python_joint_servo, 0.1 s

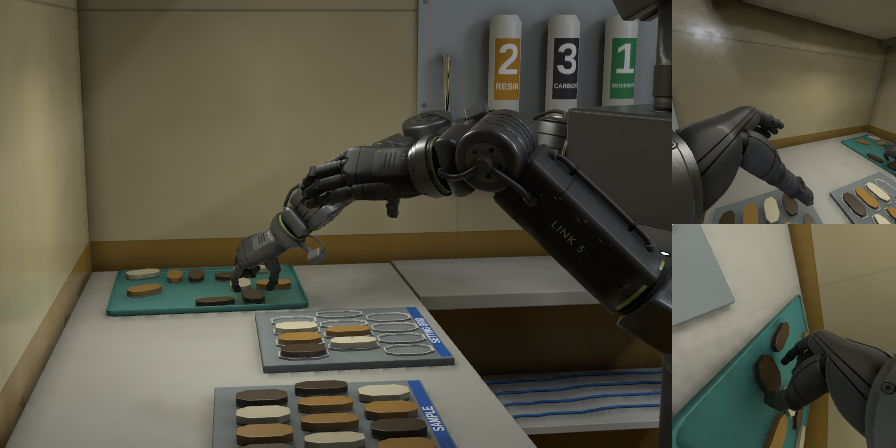R joints 105 89 -122 108 34 -66 45, 443 -560 831, -16 -50 -85, 95 -31 1, 27, tips 13 12 105, 13 67 106, 6 36 63, -8 34 56, -18 33 50. L joints 60 25 -31 96 78 -62 33, 574 9 1078, -9 -78 -62, -87 36 -33, 81, tips 13 10 103, 18 -89 104, 3 -89 105, -11 -90 102, -24 -88 86. Torso joints 621. Base. Camera 1124 960 1256, -48 -86 -19, -87 49 0
right.servo_j([1.833, 1.561, -2.133, 1.891, 0.596, -1.155, 0.788])
right.gripper.move(0.027)
right.move_thumb(0.013, 0.012, 0.105)
right.move_index(0.013, 0.067, 0.106)
right.move_middle(0.006, 0.036, 0.063)
right.move_ring(-0.008, 0.034, 0.056)
right.move_little(-0.018, 0.033, 0.050)
left.servo_j([1.051, 0.436, -0.542, 1.672, 1.365, -1.080, 0.579])
left.gripper.move(0.081)
left.move_thumb(0.013, 0.010, 0.103)
left.move_index(0.018, -0.089, 0.104)
left.move_middle(0.003, -0.089, 0.105)
left.move_ring(-0.011, -0.090, 0.102)
left.move_little(-0.024, -0.088, 0.086)
torso.move(0.621)
base.move(0.000, 0.000, 0.000)

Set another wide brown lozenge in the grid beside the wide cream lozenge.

right.servo_j([1.819, 1.551, -2.144, 1.883, 0.585, -1.141, 0.810])
right.gripper.move(0.023)
right.move_thumb(0.013, 0.017, 0.105)
right.move_index(0.013, 0.062, 0.106)
right.move_little(-0.018, 0.033, 0.051)
